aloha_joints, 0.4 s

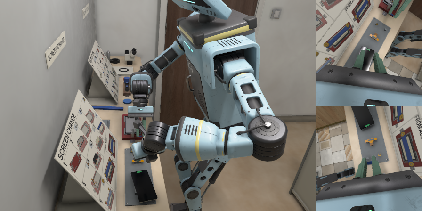R joints 65 5 -74 99 -129 71 -7, 354 157 861, 1 54 -84, 100 -2 0, 16. L joints 5 78 -5 117 -81 59 -54, 362 351 891, 15 -53 -84, -95 -30 3, 27. Torso joints 468. Base. Camera 437 1093 1518, -14 -87 -48, -99 13 6
[0.092, 1.356, -0.084, 2.043, -1.419, 1.023, -0.947, 0.25, 1.127, 0.090, -1.294, 1.724, -2.248, 1.243, -0.124, 0.14, 0.468, 0.000, 0.000, 0.000]

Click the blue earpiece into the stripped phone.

[0.271, 1.125, -0.229, 2.047, -1.407, 1.055, -0.989, 0.25, 1.011, 0.326, -1.172, 1.881, -2.101, 0.975, -0.324, 0.12, 0.469, 0.000, 0.000, 0.000]
